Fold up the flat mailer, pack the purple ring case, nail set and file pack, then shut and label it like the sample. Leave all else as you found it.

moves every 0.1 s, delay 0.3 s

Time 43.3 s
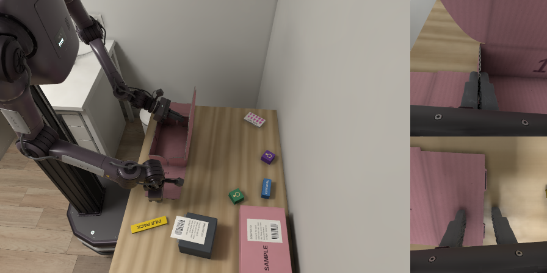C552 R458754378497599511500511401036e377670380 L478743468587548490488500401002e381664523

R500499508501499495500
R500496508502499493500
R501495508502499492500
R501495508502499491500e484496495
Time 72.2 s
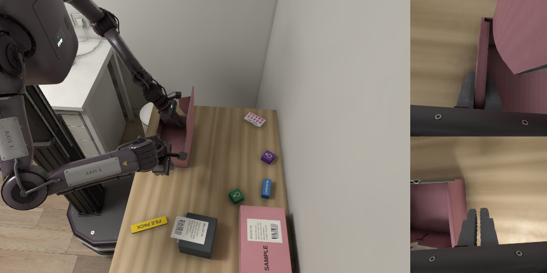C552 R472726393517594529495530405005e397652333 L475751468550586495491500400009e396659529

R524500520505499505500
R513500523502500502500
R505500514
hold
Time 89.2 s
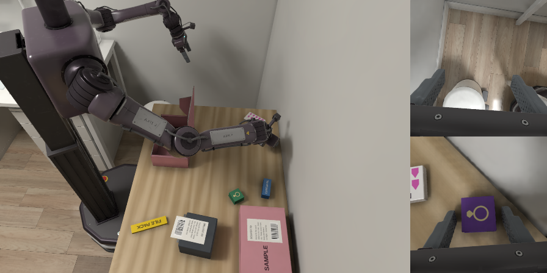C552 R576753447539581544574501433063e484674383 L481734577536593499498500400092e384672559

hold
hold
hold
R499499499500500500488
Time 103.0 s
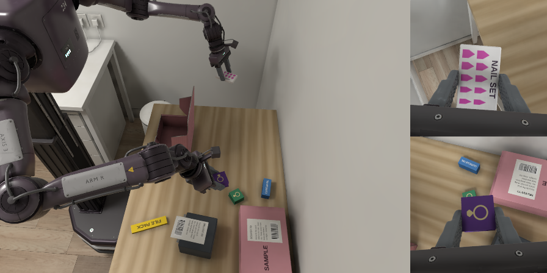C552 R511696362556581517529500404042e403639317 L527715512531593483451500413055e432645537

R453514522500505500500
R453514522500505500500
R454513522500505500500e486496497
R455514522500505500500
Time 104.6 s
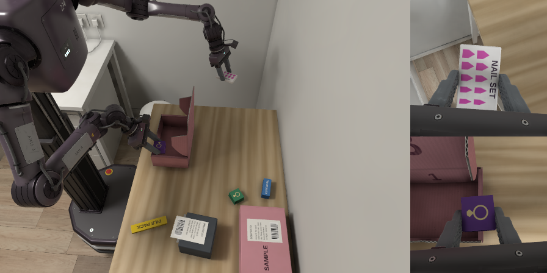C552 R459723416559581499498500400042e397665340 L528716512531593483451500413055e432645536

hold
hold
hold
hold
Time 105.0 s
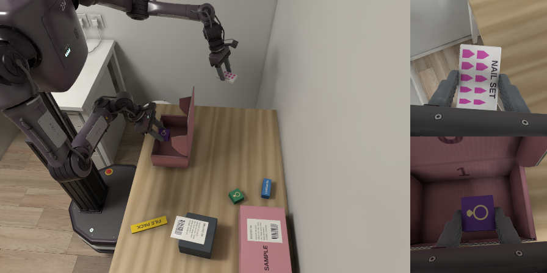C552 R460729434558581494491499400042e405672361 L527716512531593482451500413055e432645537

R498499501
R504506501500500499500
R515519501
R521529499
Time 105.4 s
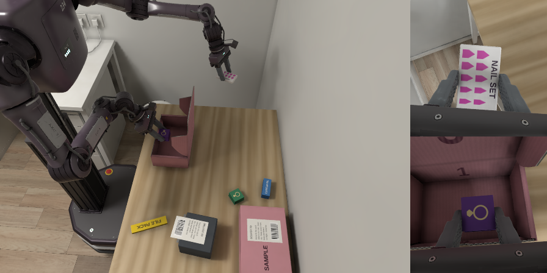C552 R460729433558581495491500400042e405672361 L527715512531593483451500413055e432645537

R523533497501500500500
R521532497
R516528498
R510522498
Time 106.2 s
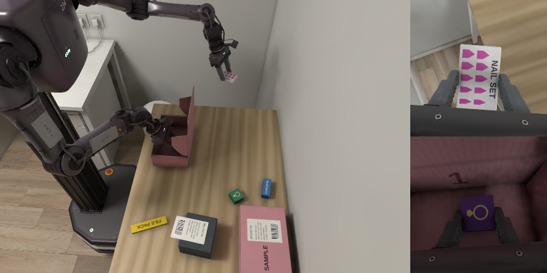C552 R474749434559581495491500400042e397675368 L528715512531593483451500413055e432645537

hold
hold
hold
R500500498
hold
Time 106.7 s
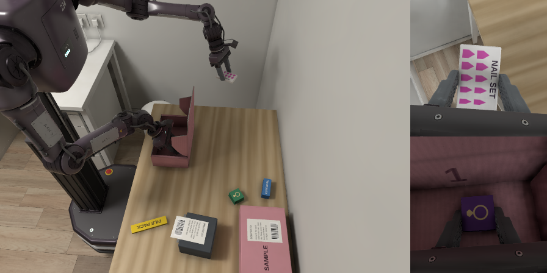C552 R474752434559581495491500400042e397676369 L527715512531593482451500413055e432645537

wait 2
R500500498500500500513 L479502489500498500500
L458506478500495500500
L450508475500494500500
R498498499 L451507475500495500500
R496489500e504498495 L452507475500495500500
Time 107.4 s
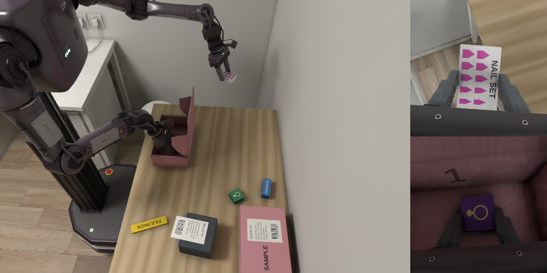C552 R474752433559581495491500400042e396676368 L527715512532593483451500413055e429646538

R493477501 L452507474500495500500
R484466501 L453507475500495500500
R473461501 L452508475500495500500
R470463497 L451508475499494500500
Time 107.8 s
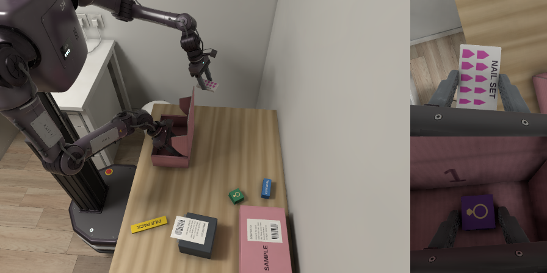C552 R474750433559581495491500400055e397675367 L503720499533593486460501409055e413651544

R473468490500499501500 L452508475500494500500
R481482473499497505503 L453508475500495500500
R489494457499495507505 L453507475500495500500
R493499450499494508500 L456507475500495500500
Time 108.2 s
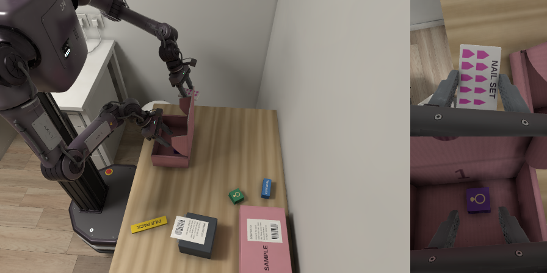C552 R464735433559581495491501400055e400673361 L482723488534593488468500405055e401652548

R493499450499494508507 L461506475500495500500
R494499452500495507500 L472505476500495500500
R495501455500495507500e449487489 L483505477500495500500
R496503455499494507500e455491501 L498504475499495500500
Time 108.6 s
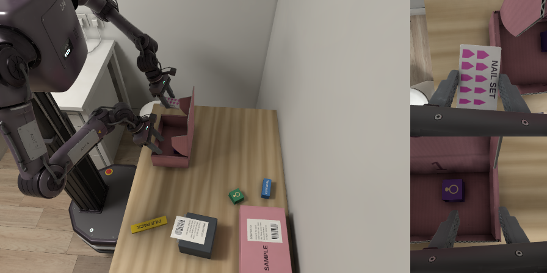C552 R459730420552585498497499400055e389668344 L464726479535593491475500403055e392652549

R496506454499494507500e458498515 L514502471500495500500
R494509454499494507500e467503523 L527501468500495500500
R494511454499494507503 L536500467500495500500
R494513454499495507500 L530499475500496500500
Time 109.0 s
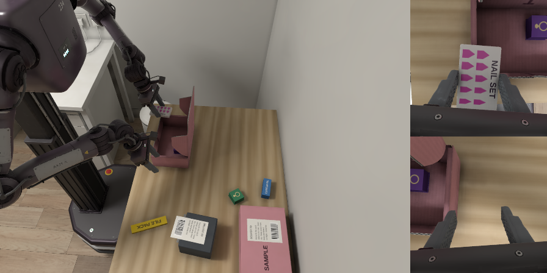C552 R456730397541591501507498400062e366663339 L454729467535593494484500401055e391657544

R494515455499495508500 L514498488
R493516457499494508500
R493516458499494507500
R494515458499495507500
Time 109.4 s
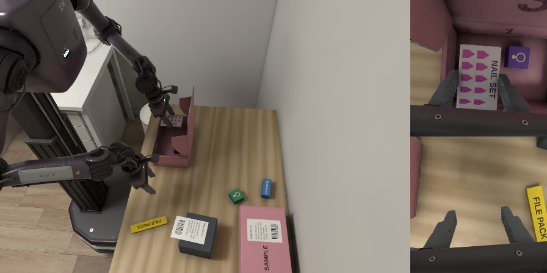C552 R454735376531595503515499401065e356665348 L468729453535594497491500400055e397669527

R495515457499495508500
R496512466499496506500
R498505484
hold
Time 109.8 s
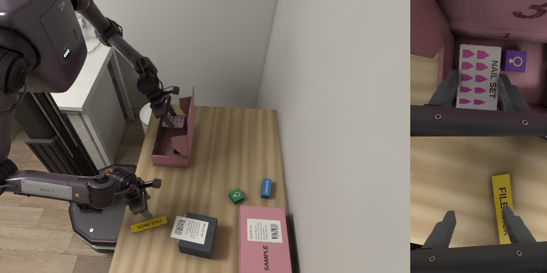C552 R451743357519598505524500403065e361666347 L468729453536593497491500400055e398669527

R498499502499500500500
hold
hold
hold
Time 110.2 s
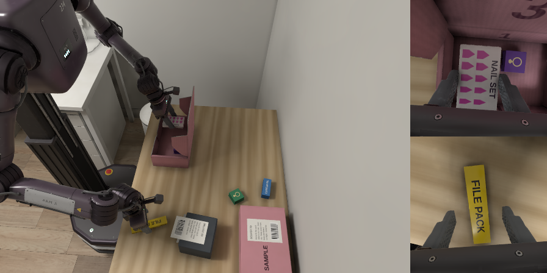C552 R451746348514599505527501404065e365666344 L469729453535593497491500400055e398669527

hold
R500499502 L500500501
hold
hold
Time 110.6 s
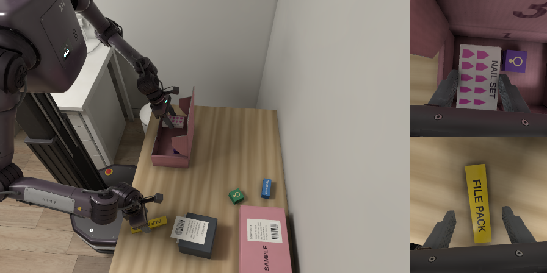C552 R451746348514599504527500404065e364666344 L468729453535593497491500400055e398669527

hold
L505514499
L511529498
L514535499e523496497
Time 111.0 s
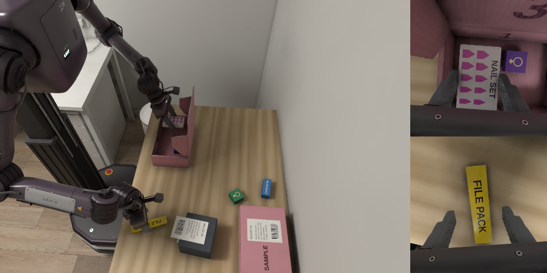C552 R451746349514599504527500404065e365666344 L469729453535593497491500400055e398669527

L513535499
L510529500
L505522500
L501516500
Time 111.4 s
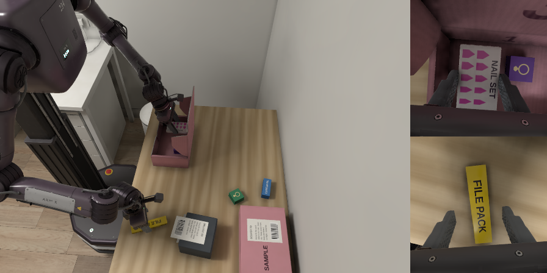C552 R451746349514599504527500404065e365666344 L472738452535593497491500400055e405668526

L499511501
L499506501
hold
L499500501
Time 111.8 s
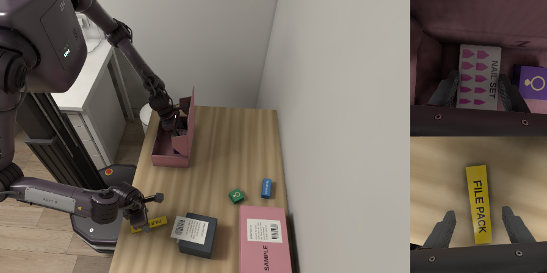C552 R451746349514599504527500404065e365666344 L476751452535593497491500400055e409668523

hold
R499501501500499500492 L499500501500500500510
R500508501
R501515501500499500481
R502516501
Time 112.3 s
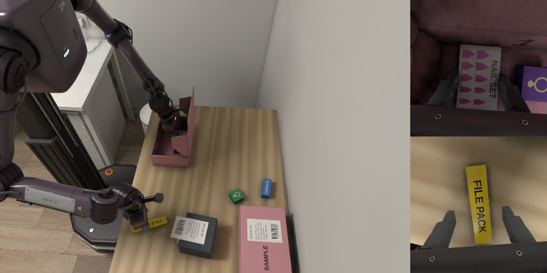C552 R451746349514599504527500404065e365666344 L476752452536593497491500400055e409668523

R501514501500500500489 L499498501
R500508501 L499491501
R499502501500500499490 L498482501
R499499501 L492471501
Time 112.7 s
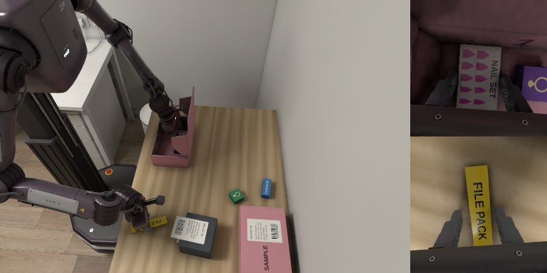C552 R451752349513599504529500404046e366666344 L476753452536593497491500400065e409668523

R499499501500500500493 L486463501
L483460502
L484463503
L490477502
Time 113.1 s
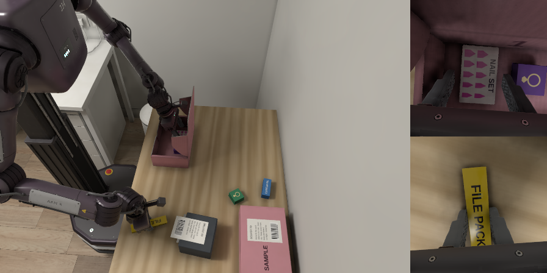C552 R452754349514599504529500404029e366666344 L475745452536593497491500400065e406668525

hold
L500499500
hold
R499497501 L499500503
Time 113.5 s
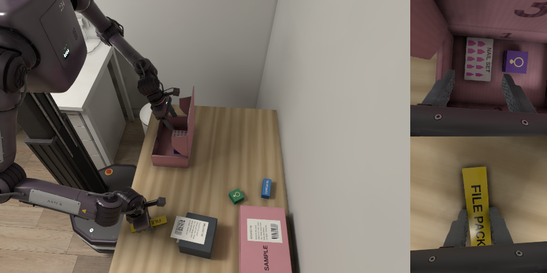C552 R452754349514599505529500404029e367666344 L468730453536593497491500400065e399668527

R498487501 L499500519e495495511
R498475505500499500500 L500499537e487491520
R496471520500494500500 L501499546e483488522
R493473535499488500500 L501500544e485488520
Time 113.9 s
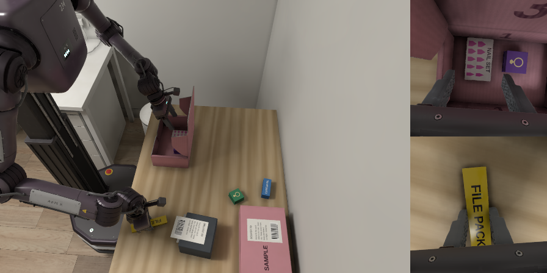C552 R452754349513599505529501404029e366666344 L469730453536593497491500400065e398668527

R492475544499484500500 L501500527
R492477548500483500500 L500500509
R492478549501483500500
R492478549501483500500e518503498
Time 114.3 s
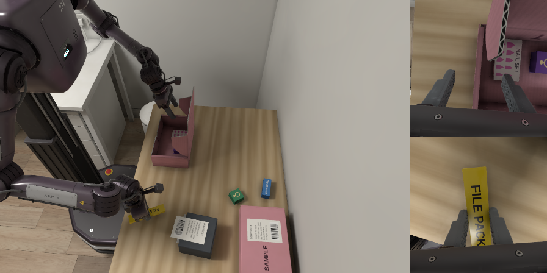C552 R450743357514599505538500407029e364667345 L469730471536593497491500400065e392663537

R493478546500483500500e530496481
R493480543500484500500e545486465
R492481541501486501500e558478460
R491483538501487501500e564474467
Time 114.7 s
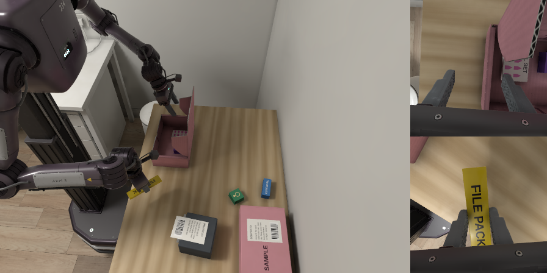C552 R447732379512599509560500420029e368668347 L469730473536593497491500400065e391663537

R491484537501487501500e567474481
R494485539500485501500e569477496
R498488541500484501500e568480511
R504494543500483501500e561484522
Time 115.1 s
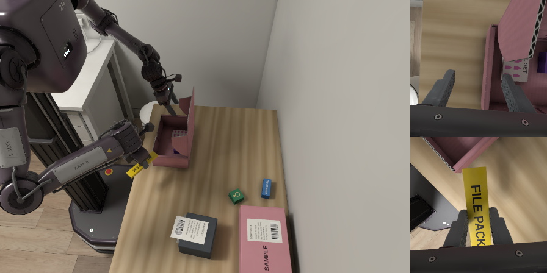C552 R444724397510599511577499436029e391660333 L470730473536593497491500400065e391663537

R511501543500483501500e553487529
R519510540500483500500e546487532
R525517538500483500500e542485534
R529521537501483500500e535487536
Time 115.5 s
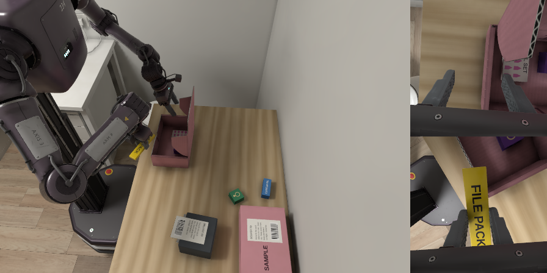C552 R443719416506599513590500456029e419652336 L469730473536593497491500400065e391663538

R529521534501484499500e524494537
R518514522501489499500
R505504508
hold
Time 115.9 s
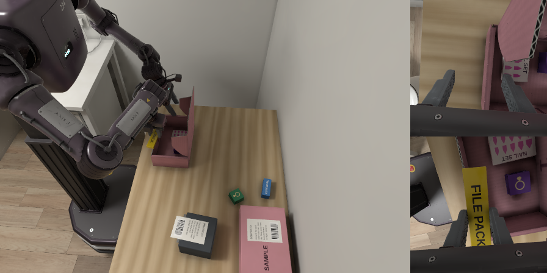C552 R452725431502599513598500478029e438646352 L470730473536593497491500400065e391663538

hold
hold
hold
R500515502
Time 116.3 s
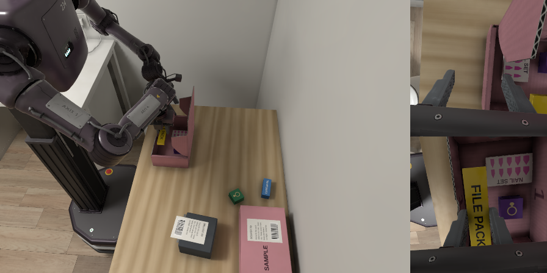C552 R459730439501599514600500491029e440646358 L469730473536593497491500400065e391662538

R499531504
R498537505
R499535504 L499499499
R499528503
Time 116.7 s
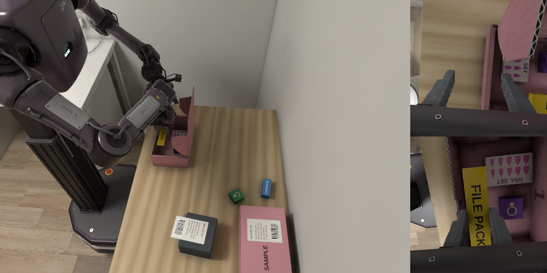C552 R459733439501599514600500491029e440647359 L469730473536593497491500400065e391662538

R500521501
R499515500
R499511499
hold
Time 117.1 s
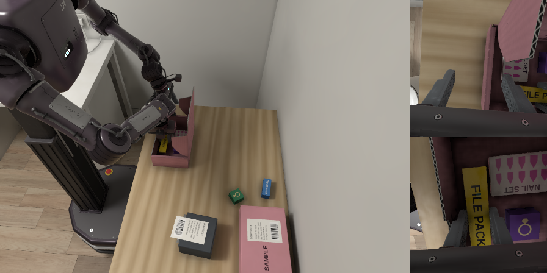C552 R459747441501599514600500491029e437652364 L469730473536593497491500400065e391662538

hold
R499499500
hold
hold
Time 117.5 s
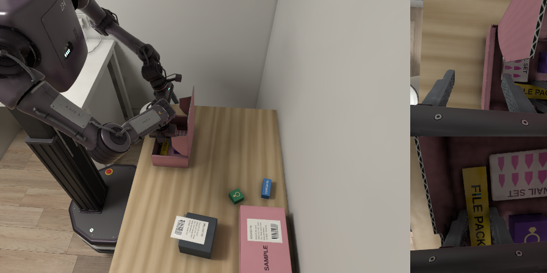C552 R459753441501599514600500491029e436654366 L470730473536593497491500400065e391662538

hold
hold
R498499499
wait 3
R499499499500500500510 L502487496499507499497
R499499499500500500509 L504475492498514498494
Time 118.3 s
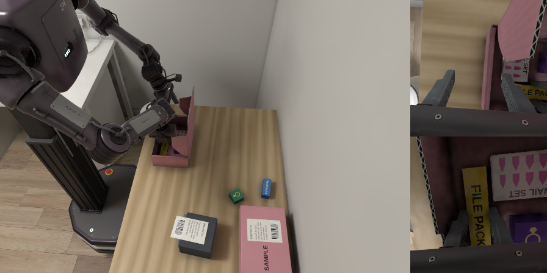C552 R459753442501599514600500491029e436654366 L470730473536593497491500400065e391662538

L505470491498516498500
R499497499 L505470491498517499490
R499486498 L505470490497517499500e514503496
R499473497 L504471491498517498497
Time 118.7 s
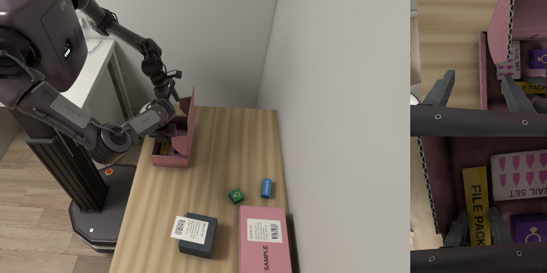C552 R458753442501599514600500491029e436654366 L471723471536593490477498403060e391663537

R500460494e509486487 L504471492498517498500e522495502
R499453493500501500500 L504471492498516498497e528488509
R499459493501505499500 L504470491498517498500e532480515
R499470494501510498500 L504470491498517499497e532476515
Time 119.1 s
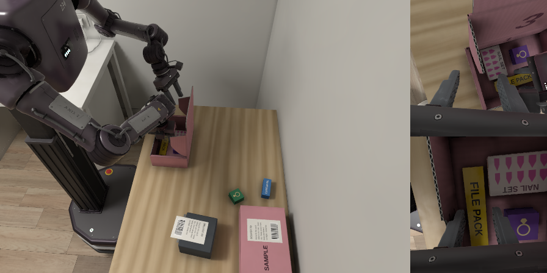C552 R458747441501599515600500491038e437652363 L473712468535591479455496411052e396663536

R501479495502514497500 L503470491498517499500e530475514
R501484496503516497500 L503471491497517498497e526475512
R501488495503517497500 L503471492497517498500e525474509
R501490493503517496500 L504471492498516498496e524475508
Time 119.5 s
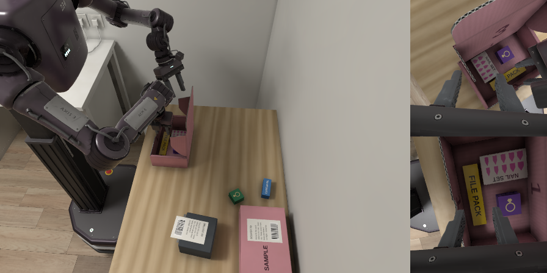C552 R459729438505599516598498480038e439647356 L476697464530589466432495427046e408656542

R501495490503517496500 L504474491498516498500e522478504
R501498488503517497500 L504477490497517499497e519482501
R502499489503517496500 L504480490497517499500e518484498
R501500491503517496500 L505484490498517498500e518486497
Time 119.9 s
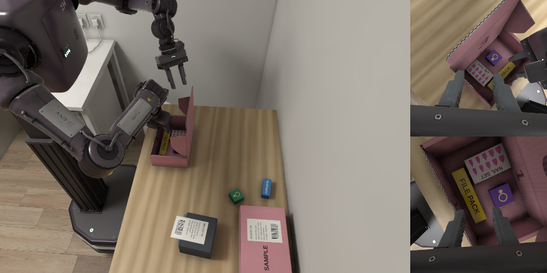C552 R460724436515597518589494456038e436647351 L478685460523587456415495447039e419644547

R501501491503517496500 L508487487498517498500e521488493
R501502490503517496497 L511491484497517498500e523489488
R502503489503517496500 L513499481497516498500e523491485
R502504488503517496500 L514507480498516498500e523493483
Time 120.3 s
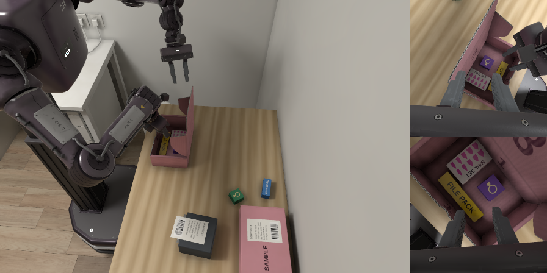C552 R461724432525595517574492433038e431649345 L480677456512585449404496471036e427636547

R501504488503517496500 L514512480498517498500e524491481
R501504487503517496500 L513512481498515498500e523488481
R501504487504517496500 L508507489499509498500e515491488
R501505487503517496500
